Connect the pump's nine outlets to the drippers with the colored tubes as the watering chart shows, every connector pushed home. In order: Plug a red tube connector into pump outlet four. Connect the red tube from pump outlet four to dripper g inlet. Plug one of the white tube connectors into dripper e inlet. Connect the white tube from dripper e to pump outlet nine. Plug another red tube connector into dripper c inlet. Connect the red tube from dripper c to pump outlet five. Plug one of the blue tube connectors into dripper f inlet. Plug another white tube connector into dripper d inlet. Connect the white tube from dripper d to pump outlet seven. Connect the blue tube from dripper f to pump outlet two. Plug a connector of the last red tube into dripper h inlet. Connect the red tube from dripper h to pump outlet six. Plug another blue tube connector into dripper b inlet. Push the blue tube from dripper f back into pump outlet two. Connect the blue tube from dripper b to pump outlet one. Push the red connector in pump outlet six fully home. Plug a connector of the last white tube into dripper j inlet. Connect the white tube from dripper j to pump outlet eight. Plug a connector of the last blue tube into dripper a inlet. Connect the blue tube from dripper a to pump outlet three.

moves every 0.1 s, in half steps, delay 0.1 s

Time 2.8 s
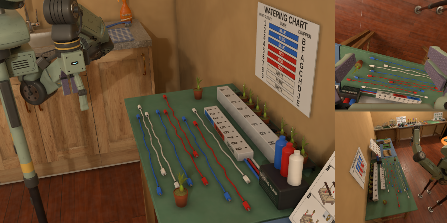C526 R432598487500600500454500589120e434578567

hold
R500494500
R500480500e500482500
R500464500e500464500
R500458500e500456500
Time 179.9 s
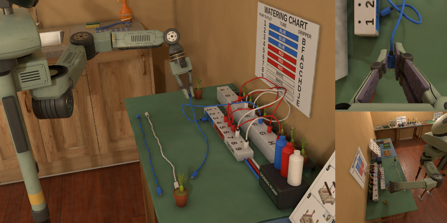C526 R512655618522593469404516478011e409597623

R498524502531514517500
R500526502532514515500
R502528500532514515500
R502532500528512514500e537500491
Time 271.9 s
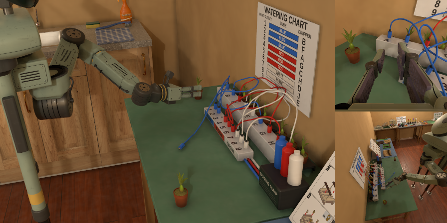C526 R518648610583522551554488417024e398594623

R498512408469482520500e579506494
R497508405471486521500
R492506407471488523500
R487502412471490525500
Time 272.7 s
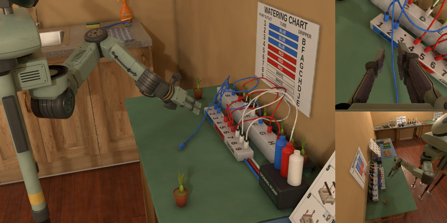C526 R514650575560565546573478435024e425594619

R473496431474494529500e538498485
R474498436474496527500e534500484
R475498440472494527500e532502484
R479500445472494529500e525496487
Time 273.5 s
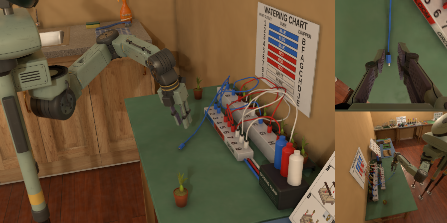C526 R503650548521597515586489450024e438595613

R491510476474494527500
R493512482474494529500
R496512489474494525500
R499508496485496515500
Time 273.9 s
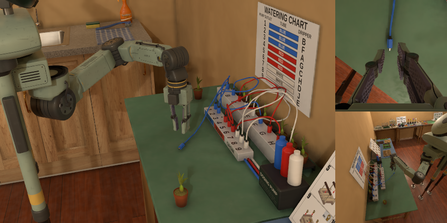C526 R501652543500600495590498455024e442603613

hold
R500498498500500502500
hold
R500500500
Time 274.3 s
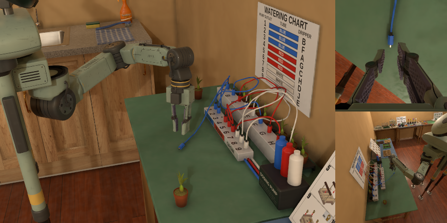C526 R501653542495599490590500457024e443606613

R500504502500500498497
R502524509505502497500e498502502
R505544513507504497500e497508504
R507552516509506496500e497516505
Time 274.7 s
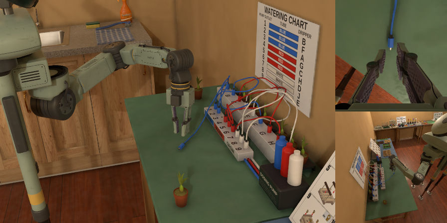C526 R501656544496600493590500456021e442606614

R507548516507506495500e497516504
R504542509
R502536502502500498500
R500530500
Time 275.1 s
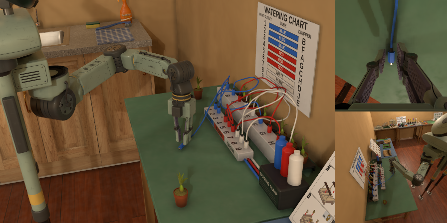C526 R502666546498600497588500453021e442610614

R500522500
R500514500
hold
hold
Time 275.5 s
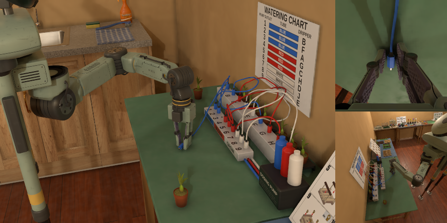C526 R502670546499600497588500453021e442612614

R500504500500500502479
hold
hold
R498504502
hold
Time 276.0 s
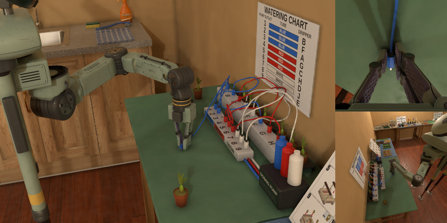C526 R503670546499600497588500453014e442612614

R498504502
hold
hold
hold
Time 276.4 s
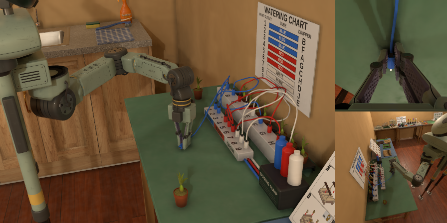C526 R503670546499600497588500453011e442612614

hold
R499482504507502493500
R500462508514506482500e492460498
R505446515519508475500e486444499
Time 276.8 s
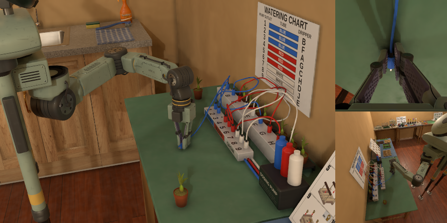C526 R503669546501600499588499452011e442611614

R512442523522508474500
R516446530524510474500
R520448535524510472500
R525452540524510472500
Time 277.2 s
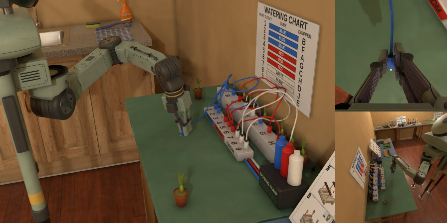C526 R505657551520597514584491446011e438600615

R528456542524510472500
R534462542524510472500
R539464541524510470500e475474503
R541468539524512470500e475476503
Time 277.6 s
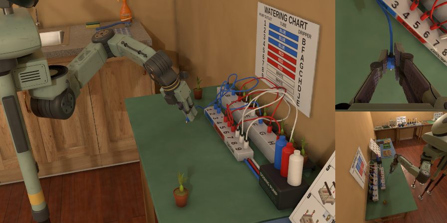C526 R511647560541587528577484438011e433594616

R541474537524510472500
R538482536522510470500
R532492535524510470500
R521504535524510472500
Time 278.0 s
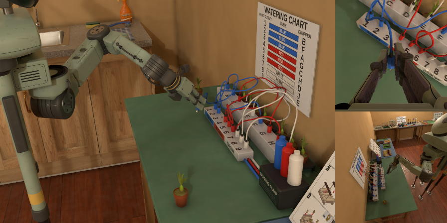C526 R519641568560570539568481429011e428591616

R514516533524512474500
R508524530526516475500
R507526526525518477500
R509526524523518476500
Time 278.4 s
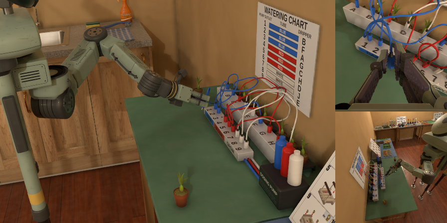C526 R523644575576549543557483419011e423593619

R514526521521520476500
R517526516521524478500
R518526514523524478500
R520524512523524478500
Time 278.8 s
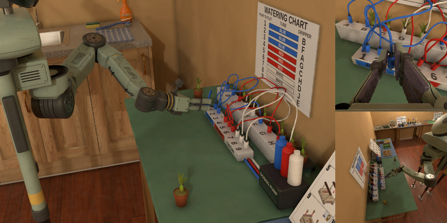C526 R526650580588528537542489410011e418600622

R525522509518524479500
R533520509516522483500
R541516508513516488500e508522502
R547510508505508495500
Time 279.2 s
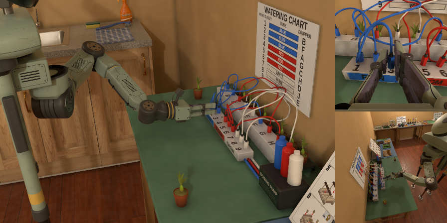C526 R531655582597509524525498403011e415609625

R543504509
R527500508500500500500
R508500502
hold
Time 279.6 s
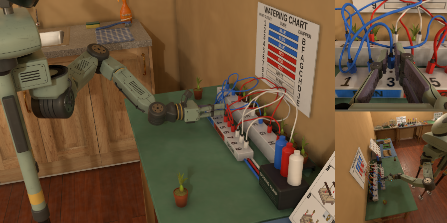C526 R540656584598506521521500402011e419611624

R500500500
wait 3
R500506500
R500514500
R500518500
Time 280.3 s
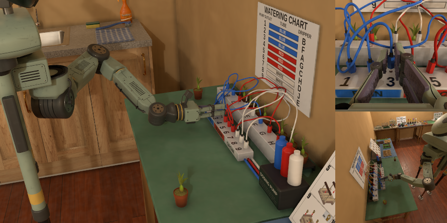C526 R540657584598506521521500402011e419612624

R500520500
R500526500
R500532500
R498530500
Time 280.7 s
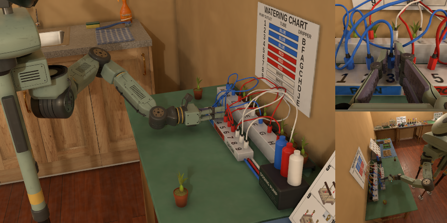C526 R540660584598504521521500402011e420615624

hold
hold
R500508500
R500496500
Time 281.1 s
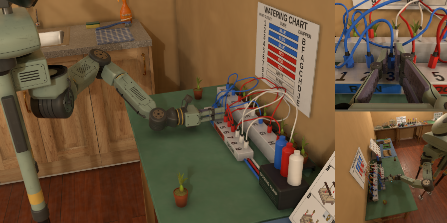C526 R540660584598504521521500402011e420617624

R500494500
hold
hold
R498496500500500498514
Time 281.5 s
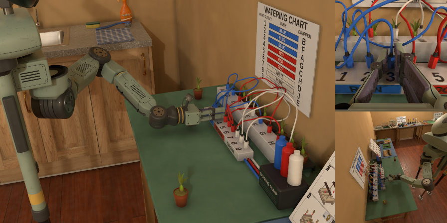C526 R540660584598507521521500402011e420615624

R498500500500500498512
hold
R498502500
R482494496
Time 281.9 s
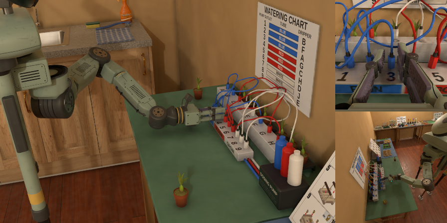C526 R540660584598506521521500402023e420615624

R461486492
R442480492502506498500e451474508
R429476498503514496500
R419480516507522497500
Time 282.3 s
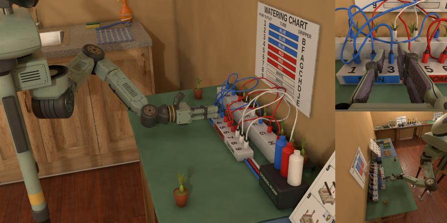C526 R532657582598505519519500402023e414612625

R409488535508528502500
R411500545505526505500
R419512547503520507500e363488480
R430520543496514507500e384506477
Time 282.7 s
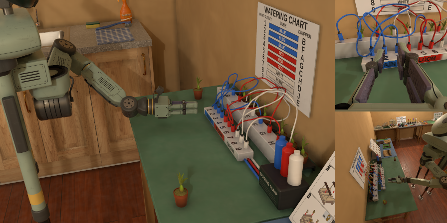C526 R512655589600506501501504400023e385604625

R441524537490508508500e405518477
R467516522493504505500
R490506508
R500502502
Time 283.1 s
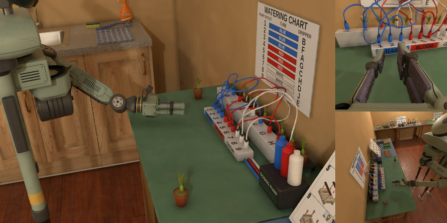C526 R502658595599510495495500400023e366607620

hold
hold
hold
hold
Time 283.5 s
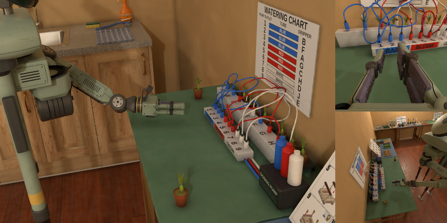C526 R502658595599510495495500400023e365607620

hold
hold
hold
hold
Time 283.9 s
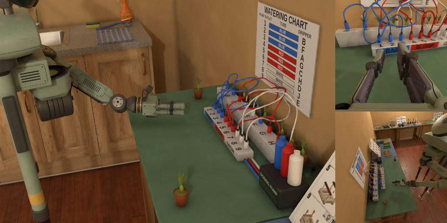C526 R502658595599510495495500400023e366607620

hold
